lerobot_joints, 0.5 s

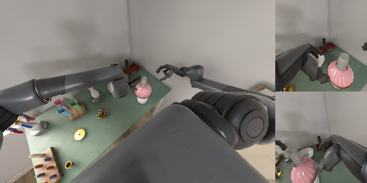R joints -53 61 17 104 -25 32 135, 380 -446 282, 33 71 -63, 93 -36 9, 55, tips 17 11 124, 27 82 125, 6 83 125, -13 40 67. L joints 85 20 -84 100 -141 60 -63, 425 -230 297, -4 -48 -88, -100 9 -1, 76, tips 17 0 124, 28 -93 125, 6 -93 125, -13 -40 67. Torso joints 832. Base. Camera 106 -41 773, 44 -32 -84, -59 -80 0
{"right_j1.pos": -53.2, "right_j2.pos": 60.9, "right_j3.pos": 16.7, "right_j4.pos": 103.6, "right_j5.pos": -25.4, "right_j6.pos": 31.7, "right_j7.pos": 135.4, "right_grip.pos": 58, "right_thumb_x.pos": 17.0, "right_thumb_y.pos": 10.5, "right_thumb_z.pos": 124.0, "right_index_x.pos": 26.8, "right_index_y.pos": 82.1, "right_index_z.pos": 124.7, "right_middle_x.pos": 5.6, "right_middle_y.pos": 82.5, "right_middle_z.pos": 124.8, "right_ring_x.pos": -13.1, "right_ring_y.pos": 40.3, "right_ring_z.pos": 66.9, "left_j1.pos": 84.9, "left_j2.pos": 20.0, "left_j3.pos": -84.0, "left_j4.pos": 99.8, "left_j5.pos": -141.2, "left_j6.pos": 60.4, "left_j7.pos": -62.7, "left_grip.pos": 79, "left_thumb_x.pos": 16.8, "left_thumb_y.pos": -0.3, "left_thumb_z.pos": 123.5, "left_index_x.pos": 27.8, "left_index_y.pos": -93.0, "left_index_z.pos": 125.0, "left_middle_x.pos": 5.6, "left_middle_y.pos": -93.2, "left_middle_z.pos": 124.7, "left_ring_x.pos": -13.1, "left_ring_y.pos": -40.3, "left_ring_z.pos": 66.7, "t1.pos": 831.8, "forward.pos": 0.0, "left.pos": 0.0, "turn_left.pos": 0.0}

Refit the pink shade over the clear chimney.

{"right_j1.pos": -53.3, "right_j2.pos": 61.0, "right_j3.pos": 16.7, "right_j4.pos": 103.6, "right_j5.pos": -25.5, "right_j6.pos": 31.6, "right_j7.pos": 135.4, "right_grip.pos": 58, "right_thumb_x.pos": 16.9, "right_thumb_y.pos": 10.3, "right_thumb_z.pos": 124.0, "right_index_x.pos": 26.6, "right_index_y.pos": 82.1, "right_index_z.pos": 124.7, "right_middle_x.pos": 5.6, "right_middle_y.pos": 82.4, "right_middle_z.pos": 124.7, "right_ring_x.pos": -13.2, "right_ring_y.pos": 40.2, "right_ring_z.pos": 66.4, "left_j1.pos": 85.5, "left_j2.pos": 23.2, "left_j3.pos": -83.5, "left_j4.pos": 102.7, "left_j5.pos": -139.7, "left_j6.pos": 60.5, "left_j7.pos": -63.4, "left_grip.pos": 80, "left_thumb_x.pos": 16.8, "left_thumb_y.pos": -0.4, "left_thumb_z.pos": 123.5, "left_index_x.pos": 27.8, "left_index_y.pos": -93.2, "left_index_z.pos": 125.0, "left_middle_x.pos": 5.6, "left_middle_y.pos": -93.4, "left_middle_z.pos": 124.7, "left_ring_x.pos": -13.4, "left_ring_y.pos": -40.8, "left_ring_z.pos": 66.3, "t1.pos": 831.8, "forward.pos": 0.0, "left.pos": 0.0, "turn_left.pos": 0.0}
